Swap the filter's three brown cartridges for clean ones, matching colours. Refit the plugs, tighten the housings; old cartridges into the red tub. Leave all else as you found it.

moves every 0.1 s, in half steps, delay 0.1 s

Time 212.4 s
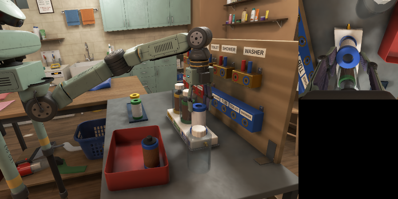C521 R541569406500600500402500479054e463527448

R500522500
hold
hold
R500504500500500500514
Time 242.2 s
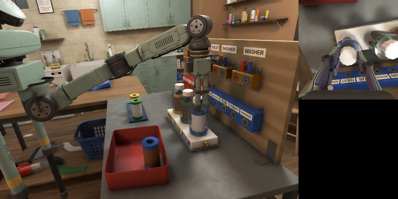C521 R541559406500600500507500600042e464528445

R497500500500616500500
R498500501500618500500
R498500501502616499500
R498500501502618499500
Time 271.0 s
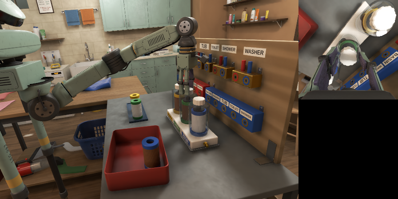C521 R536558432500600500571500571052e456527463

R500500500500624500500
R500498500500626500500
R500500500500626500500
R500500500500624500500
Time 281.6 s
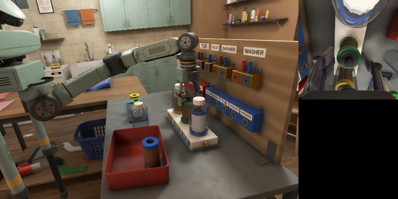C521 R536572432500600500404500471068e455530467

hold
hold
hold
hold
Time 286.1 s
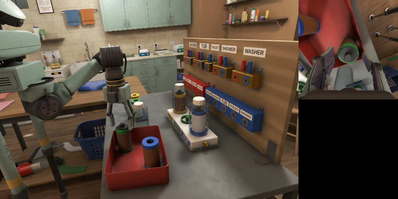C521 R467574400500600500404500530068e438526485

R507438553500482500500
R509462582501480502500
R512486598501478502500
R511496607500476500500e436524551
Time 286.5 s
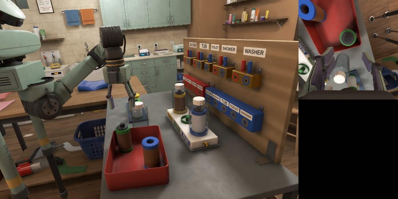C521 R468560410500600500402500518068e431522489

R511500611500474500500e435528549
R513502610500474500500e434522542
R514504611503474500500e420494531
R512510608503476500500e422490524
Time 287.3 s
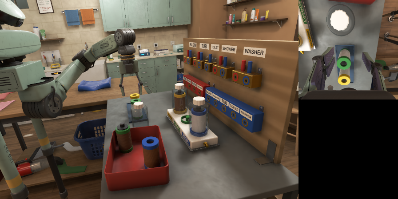C521 R473564454500600499401500483068e403528505

R507544563503482500500
R506532536502486499500e480502503
R502516516e487494500
hold
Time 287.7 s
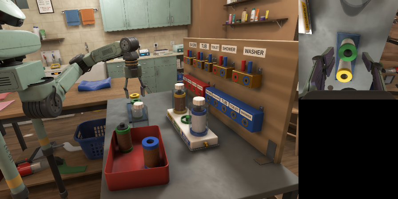C521 R475572468500600499404499471068e397533508

hold
hold
R499520498
R499540498
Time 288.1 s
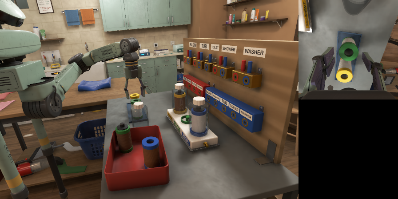C521 R475573469500600500404500471068e396532508

R498544501
R500534500
R500518500
hold
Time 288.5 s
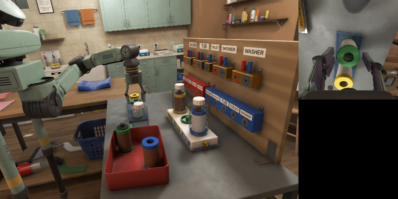C521 R475580469500600500404500471068e395535509

hold
R499500498500500500482
hold
R500500500
hold
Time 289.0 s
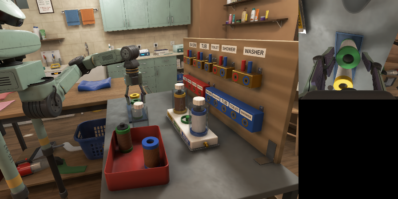C521 R475581469500600500404500471064e395536509

hold
hold
hold
R500500500500500500495
hold
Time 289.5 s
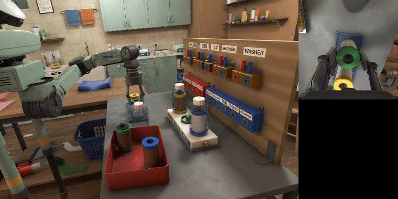C521 R475581469500600500404500471054e395536509

hold
hold
hold
R500478500
R500450500
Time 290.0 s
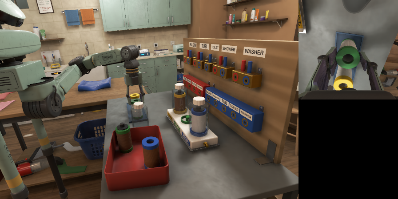C521 R475581469500600500404500471054e395536509

R500418497
R502398496
R504392489e518452478
R504398479
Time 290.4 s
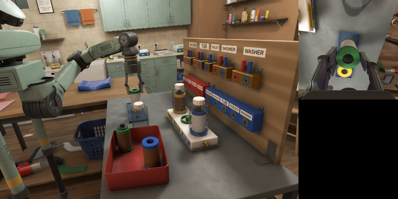C521 R475563468500600500404500471054e396528507

R509420463
R517446448
R536476433
R556492422
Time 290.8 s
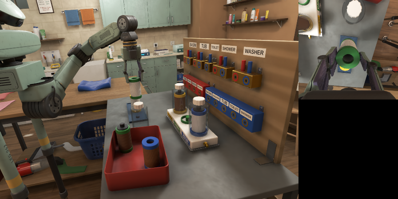C521 R478549460500600500404500471054e402519501

R574502426
R586502432
R594500438e596496447
R596500441
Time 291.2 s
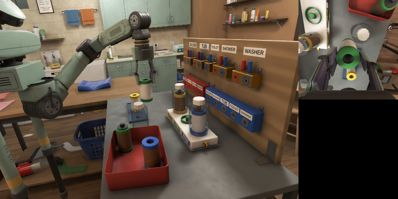C521 R493548445499600500404499471054e418514492

R597502446
R597504449
R600514456
R602528468
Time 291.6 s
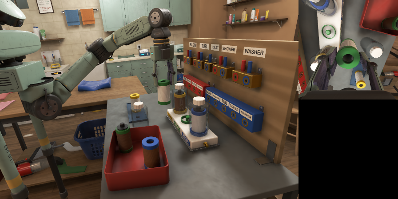C521 R513549433499600500404499471054e437515479

R598548488
R587560507
R566562516
R544552514
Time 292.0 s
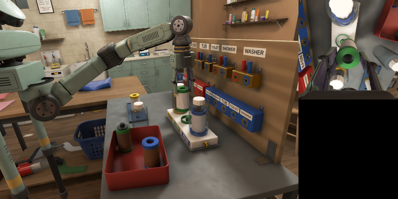C521 R532559431499600500404499471054e451521466

R522532508
hold
hold
hold
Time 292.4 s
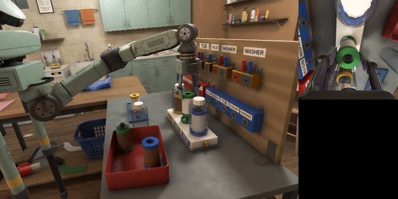C521 R536564432500600500404500471054e454525465

hold
hold
R500512500
R500524500
R500532500
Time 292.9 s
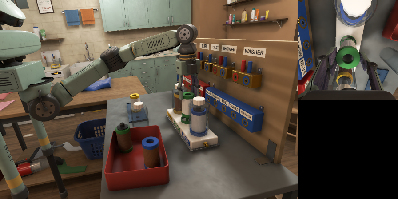C521 R536566432500600500404500471054e454525465

R500530500
R500526500
R500520500
hold
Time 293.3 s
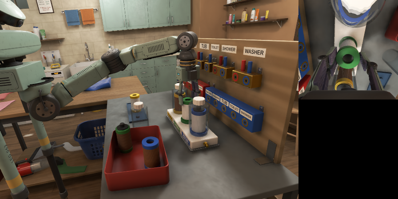C521 R536572432500600500404500471054e454527467

R500504500
hold
hold
R500504500500500500514
hold
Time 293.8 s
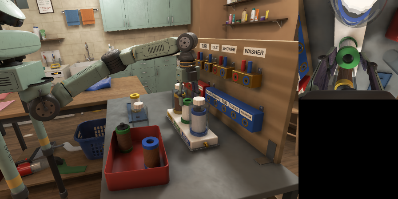C521 R536572432500600500404500471054e454528467

hold
hold
hold
hold
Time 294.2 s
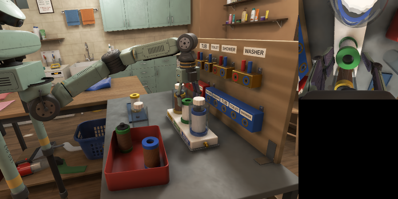C521 R536573432500600500404500471068e454528468

R500488500
R500466500
R489454496500504500468
R472460487500510500500
R447476475500514500500
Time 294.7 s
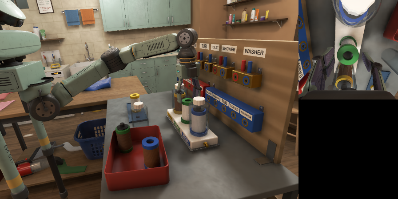C521 R535567432500600500404500471066e454526466

R425488463500518500500
R408496455501520502500e461488544
R403500455500522503500e461490541
R403500455498522501500e465494536
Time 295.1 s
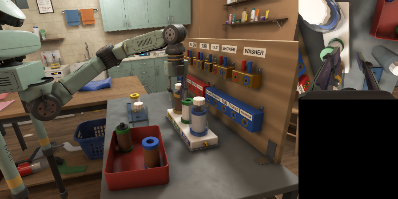C521 R521564425501600501401501483036e447522474

R403500455498524501500
R400500452500526503500
R401502453500526503500
R401504453500524503500
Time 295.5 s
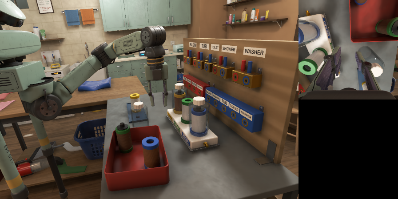C521 R501564416501600500400501500036e440520480

R401504453498524501500
R402508450498524501500e489500512
R404512453500522503500e495502507
R418518461500518503500e500504503
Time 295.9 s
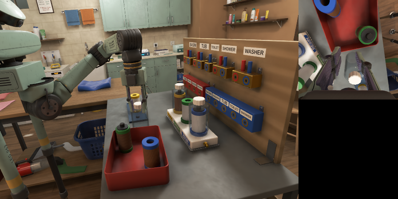C521 R480565406501600500402501517036e435518483

R437522469500516503500
R462520481498512501500
R483512491
R496502498498502501500
